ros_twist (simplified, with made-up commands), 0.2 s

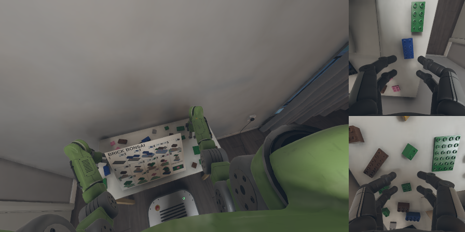R 501 -274 71, 0 0 -100, -98 19 0, 44, tips 18 -30 146, 18 30 147, -18 30 146, -18 -30 147. L 452 356 85, 1 0 -100, -6 100 -1, 44, tips 19 30 146, 18 -30 146, -18 -30 147, -18 30 146. Base. Camera 103 -20 907, 57 -17 -81, -29 -96 0

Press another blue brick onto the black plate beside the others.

right_twist: {linear: {x: 0.000, y: 0.000, z: 0.000}, angular: {x: 0.00, y: 0.00, z: 0.00}}
right_gripper: {position: 0.044}
right_thumb: {thumb_x: 0.000, thumb_y: 0.000, thumb_z: 0.000}
right_index: {index_x: 0.000, index_y: 0.000, index_z: 0.000}
right_middle: {middle_x: 0.000, middle_y: 0.000, middle_z: 0.000}
right_ring: {ring_x: 0.000, ring_y: 0.000, ring_z: 0.000}
left_twist: {linear: {x: -0.077, y: 0.015, z: -0.045}, angular: {x: -0.01, y: -0.02, z: 0.37}}
left_gripper: {position: 0.044}
left_thumb: {thumb_x: 0.000, thumb_y: 0.000, thumb_z: 0.000}
left_index: {index_x: 0.000, index_y: 0.000, index_z: 0.000}
left_middle: {middle_x: 0.000, middle_y: 0.000, middle_z: 0.000}
left_ring: {ring_x: 0.000, ring_y: 0.000, ring_z: 0.000}
cmd_vel: {linear: {x: 0.000, y: 0.000}, angular: {z: 0.00}}
